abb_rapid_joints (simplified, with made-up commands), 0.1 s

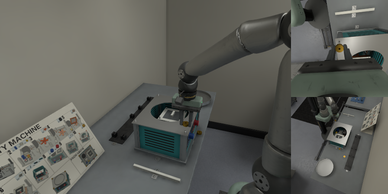R joints 47 -1 16 126 0 55 -122, 337 -178 223, -1 0 -100, 100 1 -1, 25. Torso joints 510. Base. Camera 186 468 671, 41 -80 -44, -90 -44 -5
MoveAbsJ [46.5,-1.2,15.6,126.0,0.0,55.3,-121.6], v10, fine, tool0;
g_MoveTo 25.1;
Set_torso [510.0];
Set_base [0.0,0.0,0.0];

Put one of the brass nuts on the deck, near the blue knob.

MoveAbsJ [46.2,-0.7,15.7,127.2,0.3,53.8,-121.7], v100, fine, tool0;
g_MoveTo 0.0;
Set_base [0.0,-0.2,0.0];
